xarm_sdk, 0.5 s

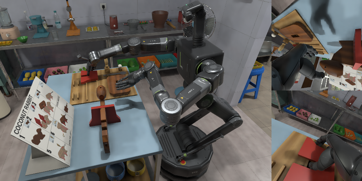R 741 -381 33, 31 0 -95, 0 -100 0, 67, tips 15 6 124, 23 88 126, 6 88 125, -10 40 66, -21 39 59. L 533 49 166, 99 12 -10, 0 63 77, 68, tips 15 -5 125, 21 -88 126, 4 -88 125, -12 -89 122, -28 -100 105. Base. Camera 593 939 772, -15 -80 -59, -98 19 -1
right.set_servo_cartesian([741.0, -381.0, 33.5, -179.8, -18.0, 0.2])
right.set_gripper_position(596)
right.move_thumb(15.3, 5.8, 124.1)
right.move_index(23.3, 87.9, 125.6)
right.move_middle(5.8, 88.3, 125.3)
right.move_ring(-9.8, 40.2, 65.9)
right.move_little(-21.2, 38.6, 59.3)
left.set_servo_cartesian([533.1, 49.0, 166.2, 97.3, 38.8, 101.5])
left.set_gripper_position(604)
left.move_thumb(14.6, -4.8, 124.7)
left.move_index(20.8, -88.0, 125.7)
left.move_middle(3.9, -88.0, 125.5)
left.move_ring(-12.3, -88.7, 121.8)
left.move_little(-27.9, -99.5, 104.9)
base.move(0.0, 0.0, 0.0)

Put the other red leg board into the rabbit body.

right.set_servo_cartesian([741.0, -381.3, 33.1, -179.9, -18.0, 0.2])
right.set_gripper_position(594)
right.move_thumb(15.0, 5.3, 124.1)
right.move_middle(5.7, 89.0, 125.3)
right.move_ring(-9.8, 40.1, 65.8)
right.move_little(-20.6, 38.8, 58.9)
left.set_servo_cartesian([532.1, 0.8, 195.6, 89.6, 16.6, 94.0])
left.set_gripper_position(607)
left.move_thumb(14.6, -4.9, 124.7)
left.move_index(20.8, -88.2, 125.7)
left.move_middle(3.9, -88.2, 125.5)
left.move_ring(-12.3, -88.8, 121.8)
left.move_little(-27.7, -94.7, 106.8)
base.move(0.1, 0.0, 0.0)
